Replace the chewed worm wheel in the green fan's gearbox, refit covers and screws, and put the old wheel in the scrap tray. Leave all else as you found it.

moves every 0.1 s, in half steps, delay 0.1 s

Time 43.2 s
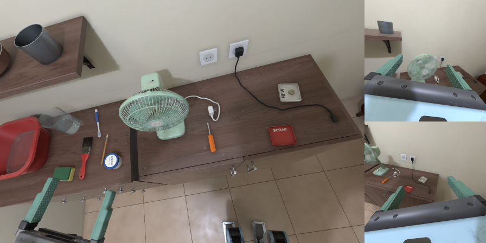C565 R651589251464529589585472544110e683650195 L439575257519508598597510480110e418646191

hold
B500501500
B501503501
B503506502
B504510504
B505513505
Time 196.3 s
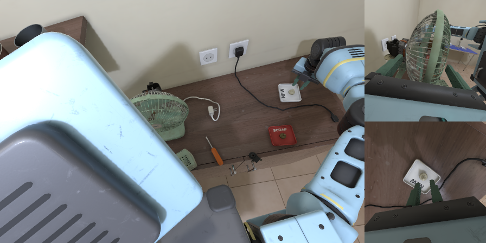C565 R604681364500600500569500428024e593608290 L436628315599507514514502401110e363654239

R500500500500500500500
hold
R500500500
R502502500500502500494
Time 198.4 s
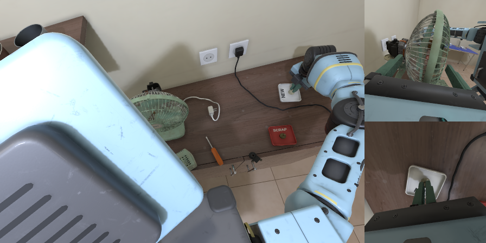C565 R604689365500600500539500408005e589613292 L436628315599507514514502401110e363654239

R500500500500500500504
hold
R500500500
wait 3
R500470500
R500442500e516464490
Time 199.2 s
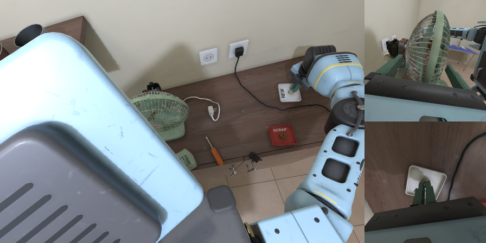C565 R603688365500600500539500408005e589613292 L436628315599507514514502401110e363654239

R500430500
R500436500
R500462500
R500488500
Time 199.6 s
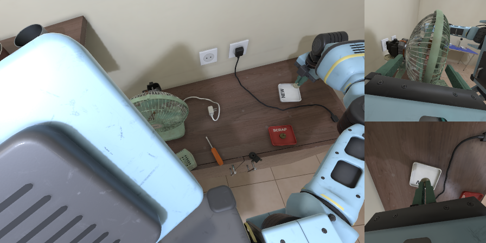C565 R604674365500600500539500408005e592606290 L436628315599507514514502401110e363654239

hold
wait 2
L502500500 B500501500
L506500500 B500503500
L510500502 B501505500
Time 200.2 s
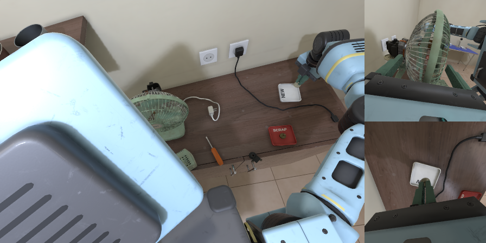C565 R604674365500600500539500408005e593605290 L436628315599507514514502401110e363654239

L512500502 B501506500
L514500504 B501508500
L520500502 B501509500
L522500502 B501511500
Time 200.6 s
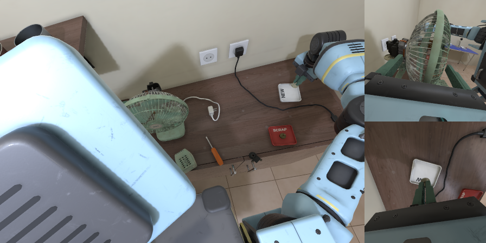C565 R601674364500600500539500408005e590605290 L436628315599507514514502401110e361654240

L522500504 B501512500
L524500504 B501513500
L528500504 B502514500
L530500506 B502515500
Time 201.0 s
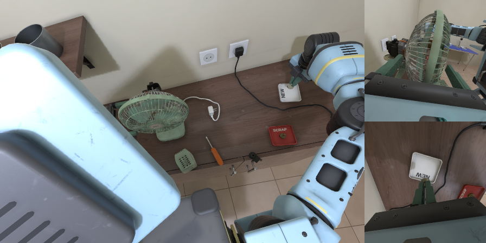C565 R596674363500600500539500408005e585605289 L436628315599507514514502401110e359655241

L528500506 B502516500
L530500504 B502516500
L532500504 B502516500
L532500506 B502515500
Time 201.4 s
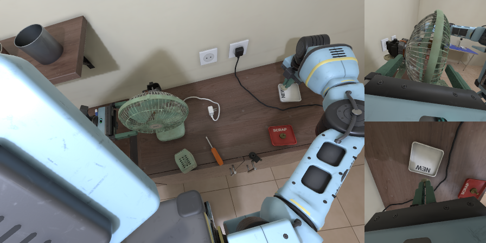C565 R589674363500600500539500408005e578605288 L436628315599507514514502401110e355655243

L530500506 B501515500
L528500506 B501515500
L526500504 B502514500
L526500504 B502513500
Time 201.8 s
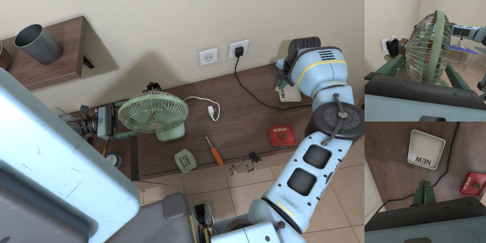C565 R581674361500600500539500408005e570605287 L436627315599507514514502401110e351655245

L524502506 B501512500
L522500504 B501511500
L518498500 B501509500
L514500502 B501507500
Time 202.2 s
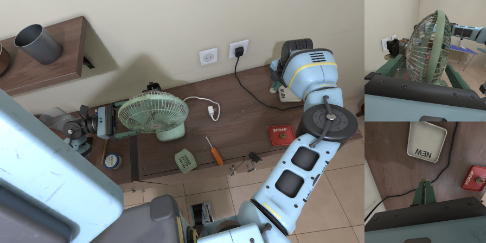C565 R577674361500600500539500408005e566605286 L436628315599507514514502401110e349656245

L512502502 B501506500
L510500502 B501504500
B500503500
L502500500
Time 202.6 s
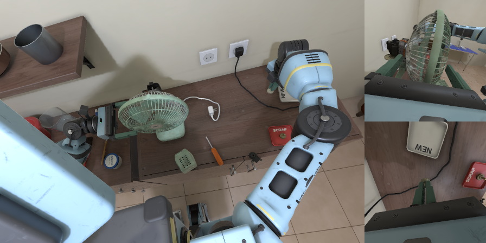C565 R574674360500600500539500408005e563605286 L436628315599507514514502401110e347655246

hold
hold
hold
hold
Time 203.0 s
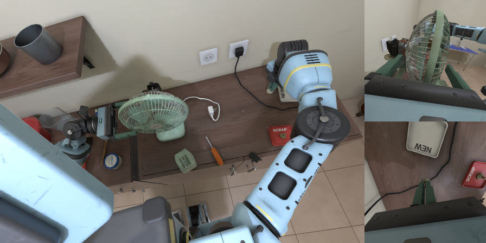C565 R574674360500600500539500408005e563605286 L436628315599507514514502401110e347656246

hold
R464466496500490500500
R428432493500480500500
R412414491500466500500
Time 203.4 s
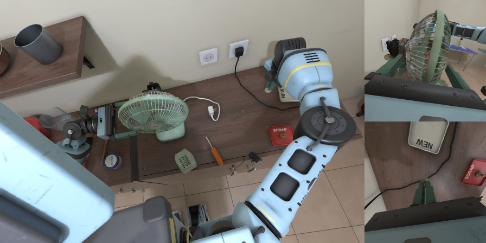C565 R568669360500600500544500410005e564604284 L436628315599507514514502401110e347656246

R408416491500454500500
R404418491500450500500
R402422491500452500500e488470512
R400426491500460500500e480464518
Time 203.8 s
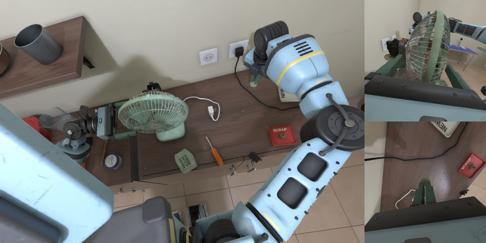C565 R545648357500600501574500433005e565596283 L436628315599507514514502401110e347656246

R396430491500470500500
R394432491500474500500
R394434491500474500500
R394434491500474500500
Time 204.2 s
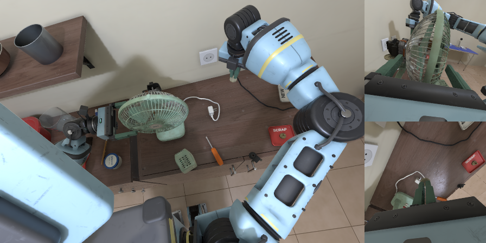C565 R525635356501600502586500449005e561591287 L436628315599507514514502401110e347656246

R392434489500474500500e450464533
R392434489500476500500e442460531
R392436489500476500500e434462533
R390444487500472502500e434468529
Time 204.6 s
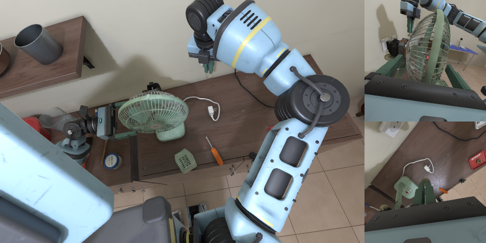C565 R501620353501600502594500466005e550584293 L436628315599507514514502401110e347656246

R388456485500468500500e430474527
R388470481500462500500e426478527
R388480479500458500500e428480521
R390488477502460502500
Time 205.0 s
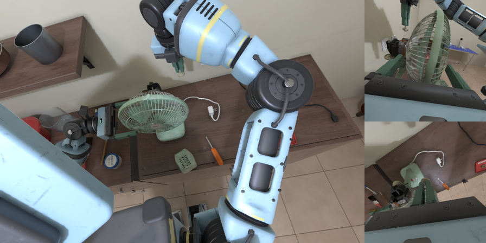C565 R476611349501600502600499493005e534577299 L436628315599507514514502401110e347655246

R396496479502466502500
R416512485500480500500
R438522491
R468528496e482506502
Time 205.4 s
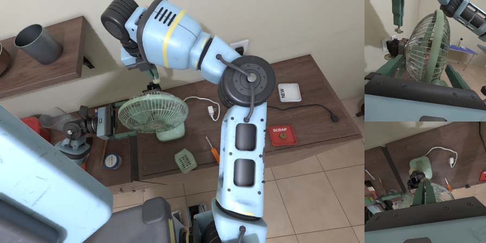C565 R456612345500600503599499513005e519576303 L436628315599507514514502401110e347655246

R492530498500500502500
R502518500
hold
hold
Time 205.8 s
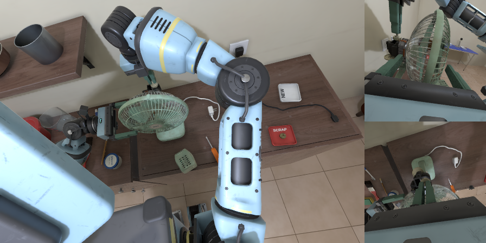C565 R453616345499600503599500513005e517578304 L436628315599507514514502401110e347656246

hold
R500502500
hold
R500504500
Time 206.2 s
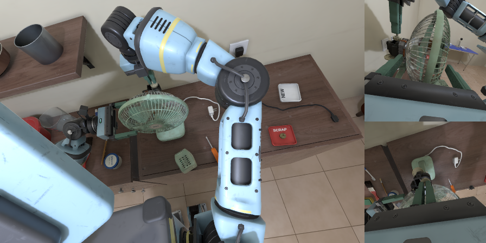C565 R453617345499600503599500513005e517578304 L436628315599507514514502401110e347656246

R500508500
R500512500
R500512502
R500514502
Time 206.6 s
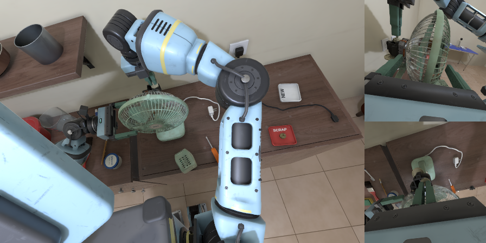C565 R453619345499600503599500513005e517579304 L436628315599507514514502401110e347656246

R500514500
R500514500
R500514500
R500514500
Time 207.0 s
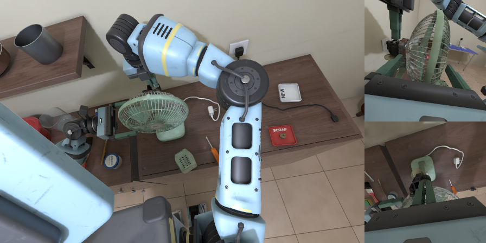C565 R453622345499600503599500513005e518580305 L436628315599507514514502401110e347656246

R500510500
R500506500
R500508500
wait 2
R498504500500500500510
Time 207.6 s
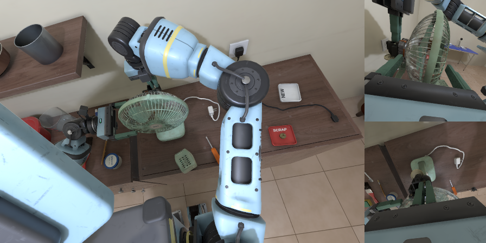C565 R453623345499600503599500513005e518581305 L436628315599507514514502401110e347656246

R498502500500500500509
R500500500
hold
R502496502
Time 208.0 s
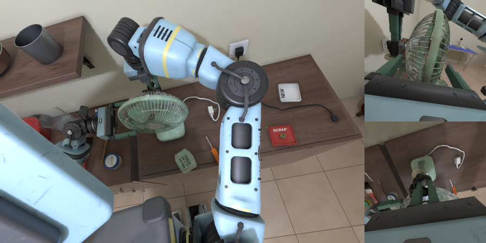C565 R453623345499600503599500513014e518581305 L436628315599507514514502401110e347656246

R500490500
R500478500
R500474498
R500482498
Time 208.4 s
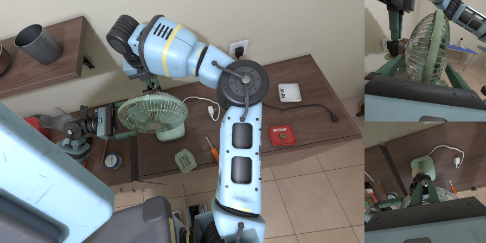C565 R453621345499600503599500513014e518580305 L436628315599507514514502401110e347656246

hold
hold
hold
R532492508500520498512e520492496 L500500500500500500484
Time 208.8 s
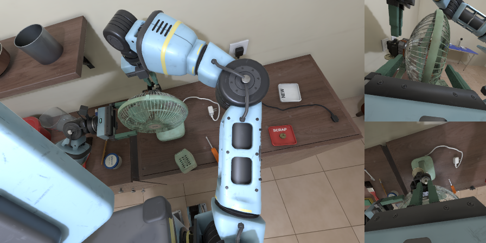C565 R453618345499600503599500513014e518579304 L436628315599507514514502401110e347656246

R566486515498544498500e542490489
R590490521498568500500e556494487
R598498523498588500500e558500483
R596504519498596498500e556500481
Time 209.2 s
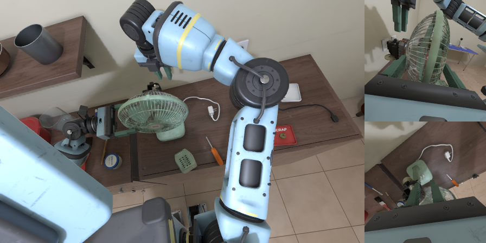C565 R468616348501600502596500474026e525578302 L436627315599507514514502401094e347655246

R592510509498596498500e558502479
R592520495498596500500e568510475
R590530477498596500500e580520467
R583544455498594500500e587522457
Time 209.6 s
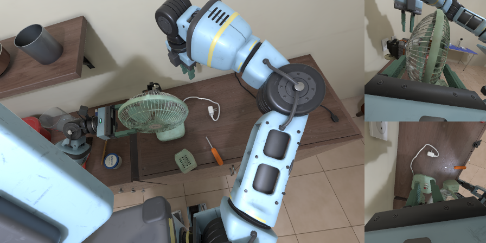C565 R488620349501600498554498416026e539579298 L436628315599507514514502401094e347656246

R575556439498592502500
R569564429498588502500
R567566425498586502500
R567566425498586502500
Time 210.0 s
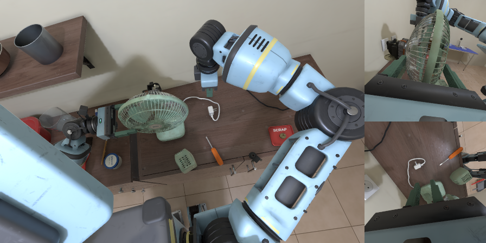C565 R505632335498600498488497401026e559586287 L436628315599507514514502401094e347655246

R565566427498588502500
R563566427498588502500
R563568429498586502500
R559568433500590502500
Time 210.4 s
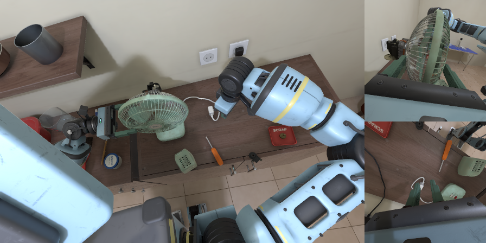C565 R519647319495600499429496429026e576596269 L436628315599507514514502401094e347655246

R555568437502594502500
R553568439502596502500e531536404
R553568439502596502500e525538400
R551570439504596502500e519534402
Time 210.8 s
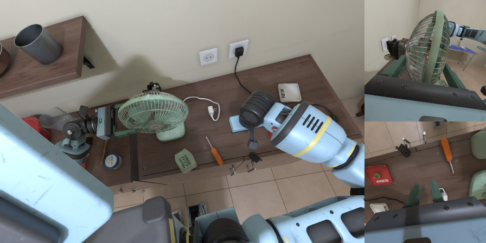C565 R532663305494600504400494493026e585604248 L436628315599507514514502401094e347656246

R549570441504596502500e511524406
R549572443502596502500e505518414
R545572449502586502500e499514426
R528572468500552502500e497508462
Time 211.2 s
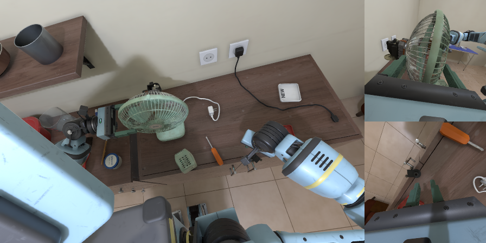C565 R542678292497599510421492561026e588610228 L436628315599507514514502401094e347656246

R512564488500518500500
R504538498
hold
R500500500
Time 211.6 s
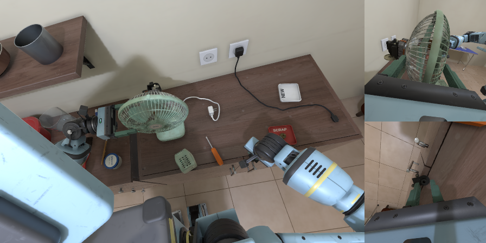C565 R545689289499599510431492572026e588611224 L436628315599507514514502401094e347655246

hold
R500502500500500500497
R502514500500498500500
R504524498500496500500e504486514
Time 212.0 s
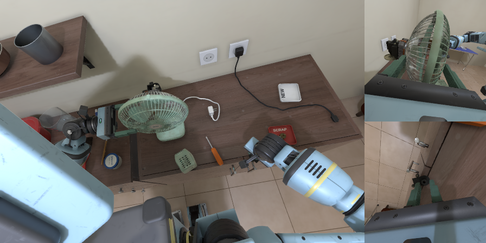C565 R545690289499599511431491572023e588611224 L436628315599507514514502401094e347655246

R504526498500496500500e500480516
R502522502e500486518
R500514502
hold
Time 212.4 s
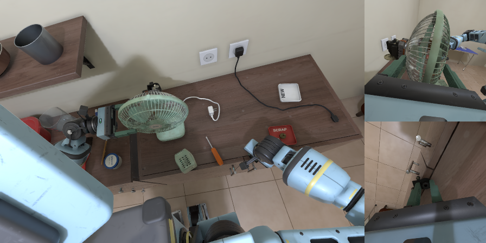C565 R546695289499599510429492570023e588608228 L436628315599507514514502401094e347655246

hold
R500502500500500500493
hold
R498502500500500500494
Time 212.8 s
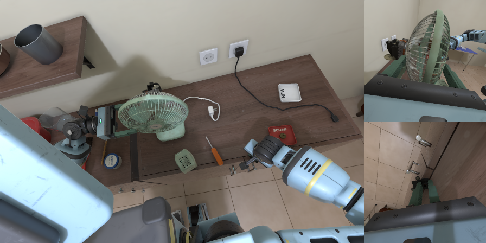C565 R546695289499599510429492570016e588608228 L436628315599507514514502401094e347655246

hold
R498502502500500502495
hold
R500502500500500500495
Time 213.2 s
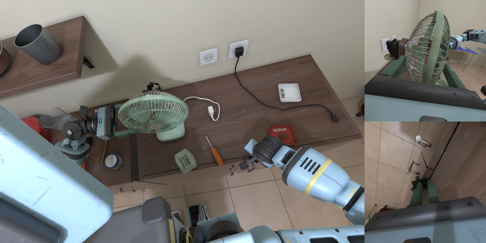C565 R546695289499599510429492570014e588608228 L436628315599507514514502401094e347655246

hold
hold
R500486500
R500466502
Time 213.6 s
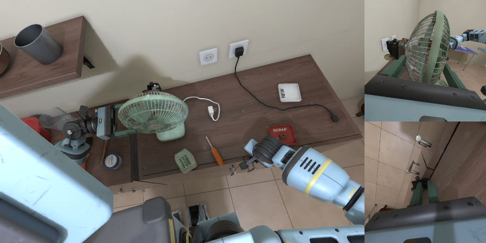C565 R546695289499599510429492570014e588608228 L436628315599507514514502401094e347655246

R498440504
R492420508500494500500
R474412524498460500500e500500510
R457412545498424500500e497500550
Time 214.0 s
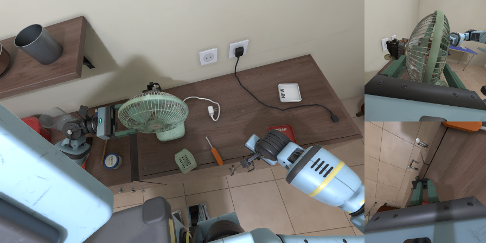C565 R543678291498599510421492561014e588607225 L436628315599507514514503401094e347655246

R447414557496406498500e497494580
R443414559496400498500
R441416559496400498500
R441418561498400498500
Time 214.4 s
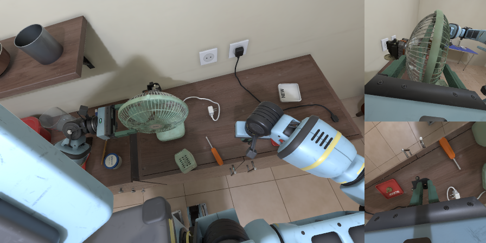C565 R532661302494600505400494501014e587606239 L436628315599507514514502401094e347655246

R441420565498400498500
R439422567498400498500
R439424571500400498500
R439424573502402496500e439458597
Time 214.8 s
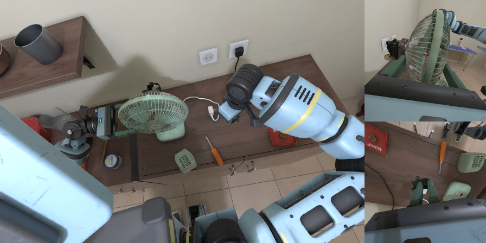C565 R519643316494600499427495431014e580599263 L436628315599507514514502401094e347655246

R437426577502402496500e429454591
R435428579502402498500e423456583
R435430579502402498500e417458575
R435432577502402498500e411460567
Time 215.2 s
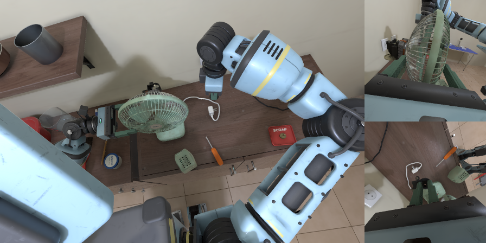C565 R505626333498600497493497400014e564589283 L436628315599507514514502401094e347655246

R429440567502400498500e407466561
R421450553504398498500e409472551
R414464535504398498500e417478539
R410478519504400500500e424482531
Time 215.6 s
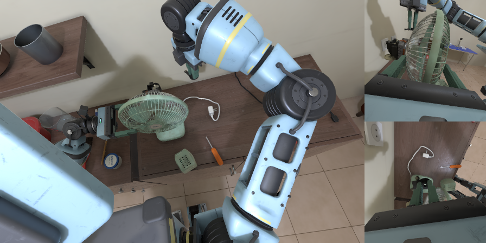C565 R488614346501600498564498423014e544582296 L436628315599507514514502401094e347655246

R406490503504400502500e432492527
R402494495502402502500e436496521
R404502491502414502500e436498519
R410506491502430502500e440500515
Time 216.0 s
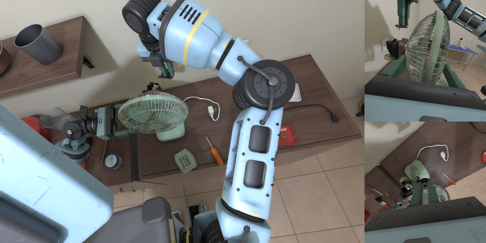C565 R467611347501600501599499487014e528579302 L436628315599507514514502401094e347655246

R430516491500460502500e454506511
R450522495
R476528498
R494528500500500500500
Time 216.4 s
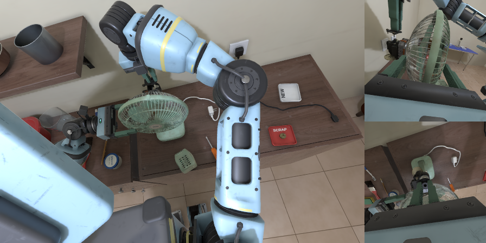C565 R453615345500600502599500512014e517580305 L436628315599507514514502401094e347656246

R500516500
hold
hold
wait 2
R504502498
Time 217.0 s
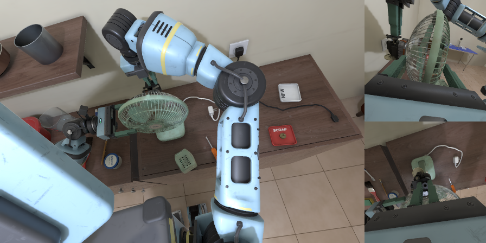C565 R453618345500600502599500512014e517582305 L436628315599507514514502401094e347656246

R506502498500502502500
R504502498
R500504500498500502500
R498504500
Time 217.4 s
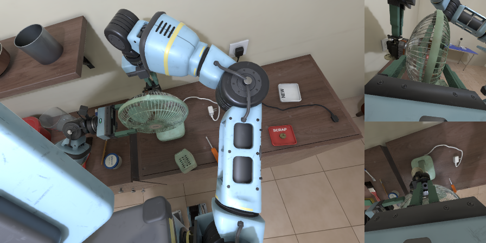C565 R454618344499600502599501511014e518582305 L436628315599507514514502401094e347656246

R500504500
hold
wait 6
R500502500
hold
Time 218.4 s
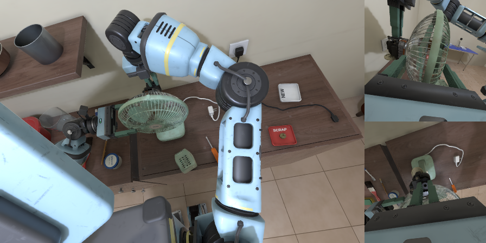C565 R454619344498600501599502512014e518583305 L436628315599507514514502401094e347656246

R500504500
hold
R500502500
R500502500
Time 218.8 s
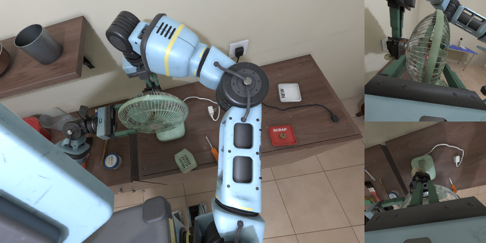C565 R454620344498600501599501512014e518583305 L436628315599507514514502401094e347656246

hold
R500502500
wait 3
R500504500
R500508500
R500510500
R500512500
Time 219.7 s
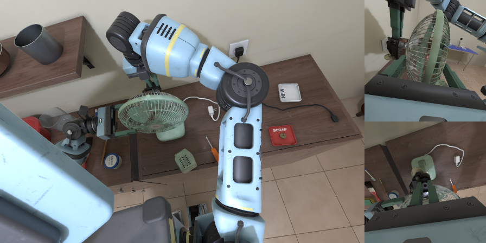C565 R453620344498600502599502512014e519583305 L436628315599507514514502401094e347656246

R500514500
R500516500
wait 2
R500510500
R500506500
R500504500
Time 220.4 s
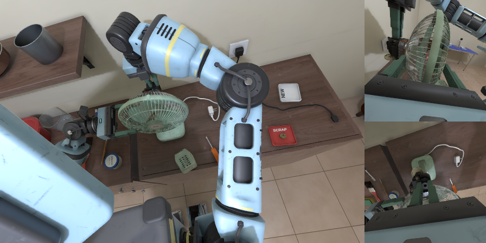C565 R453620344498600502599502512014e519583305 L436628315599507514514502401094e347656246

R500502500
hold
R498502500
hold
R500504500
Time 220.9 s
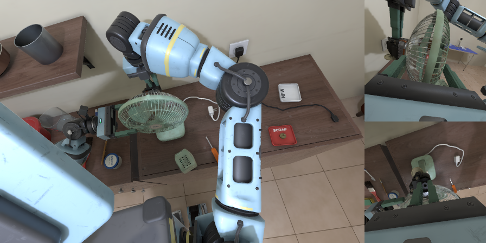C565 R453620344498600502599501512014e518583305 L436628315599507514514502401094e347656246

R500504502
hold
R500502500
hold
